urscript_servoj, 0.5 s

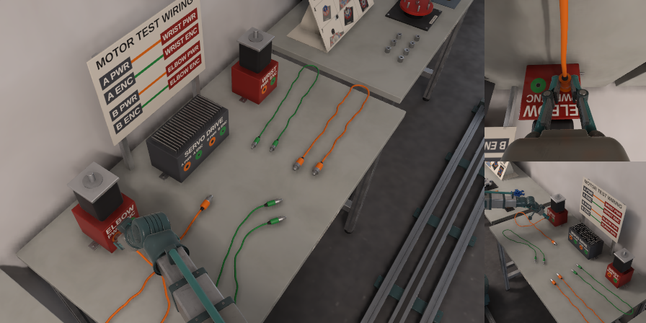R joints 21 81 71 61 18 -47 -30, 733 -207 61, 60 1 -80, -2 100 0, 19. Torso joints 648. Base. Camera 111 112 1152, 37 -51 -77, -81 -58 0
servoj([0.3659, 1.4099, 0.071, 0.061, 0.3088, -0.8245, -0.5248])
rq_move(205)
set_torso([0.648])
set_base([0.000, 0.000, 0.0000])

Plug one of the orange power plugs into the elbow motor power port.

servoj([0.3652, 1.4089, 0.071, 0.061, 0.3091, -0.8234, -0.5246])
rq_move(159)
set_base([0.000, 0.000, -0.0006])
